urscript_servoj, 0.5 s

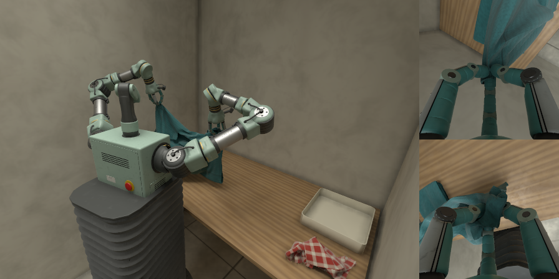R joints 126 49 -89 122 -114 117 17, 427 -217 1182, 36 0 -93, -89 -30 -34, 3, tips 0 -12 143, 7 4 142, -9 3 142. L joints 138 43 -99 94 -110 118 -135, 494 247 1288, 39 -2 -92, -76 -57 -31, 2, tips 0 11 144, 7 -5 142, -8 -3 143. Torso joints 354. Base. Camera -515 -616 1531, 84 40 -36, 44 -90 2
servoj([2.2054, 0.8588, -1.5513, 2.1261, -1.9923, 2.0476, 0.2881]) # right
rq_move(250) # right
set_thumb([0.000, -0.012, 0.143]) # right
set_index([0.007, 0.004, 0.142]) # right
set_middle([-0.009, 0.003, 0.142]) # right
servoj([2.4153, 0.7590, -1.7249, 1.6465, -1.9274, 2.0675, -2.3480]) # left
rq_move(252) # left
set_thumb([0.000, 0.011, 0.144]) # left
set_index([0.007, -0.005, 0.142]) # left
set_middle([-0.008, -0.003, 0.143]) # left
set_torso([0.354])
set_base([0.000, 0.000, 0.0000])

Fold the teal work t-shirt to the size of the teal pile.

servoj([2.4360, 0.9012, -1.5918, 1.9010, -1.9507, 2.1491, -0.2238]) # right
rq_move(231) # right
set_thumb([0.000, 0.007, 0.131]) # right
set_index([-0.016, -0.010, 0.123]) # right
set_middle([0.016, -0.009, 0.124]) # right
servoj([2.5147, 0.8210, -1.6859, 1.6587, -1.9253, 2.1502, -2.4397]) # left
rq_move(226) # left
set_thumb([0.000, -0.009, 0.131]) # left
set_index([-0.016, 0.009, 0.123]) # left
set_middle([0.017, 0.010, 0.123]) # left
set_base([0.000, 0.000, -0.0004])
